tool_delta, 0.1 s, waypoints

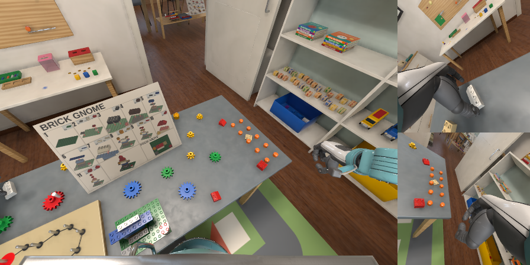R 401 490 251, 0 100 0, 15 0 99, 2, tips 18 34 106, 18 60 108, 6 43 74. L -740 578 211, 0 100 0, 75 0 -66, 50, tips 15 -2 125, 15 -91 125, 6 -44 74. Base. Head 0 52. Camera 633, 0 78 62, 100 0 0

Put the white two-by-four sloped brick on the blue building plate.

R500500500500500500499t500502498i500499500m500500500 L500500514500501501501t500500500i500500500m500500501 B500500500 E498501
